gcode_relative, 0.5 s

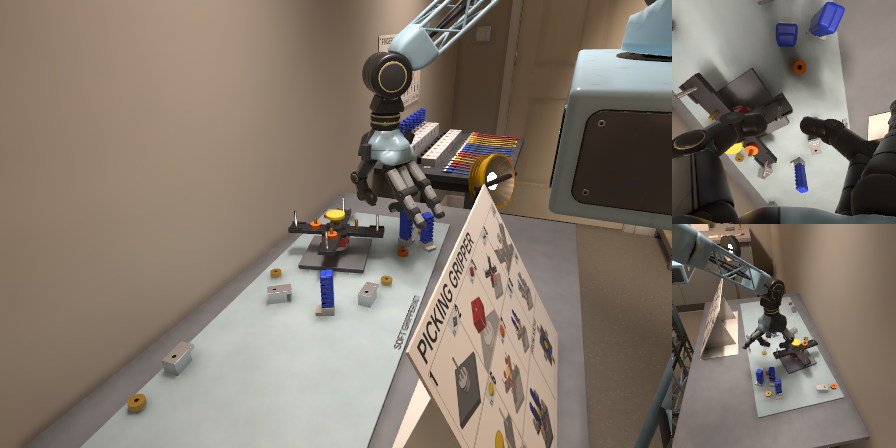R 498 -278 141, 2 0 -100, -96 30 -1, 37, tips 0 -31 158, 30 124 157, 0 29 160, -30 122 160. Camera 173 515 505, 44 -79 -43, -88 -47 -4

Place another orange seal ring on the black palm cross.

G91 G1 X-32.3 Y-30.8 Z-64.1 A0.2 B-0.1 C-4.9 S37.3
M100 (ring) 0.0 1.8 -0.7
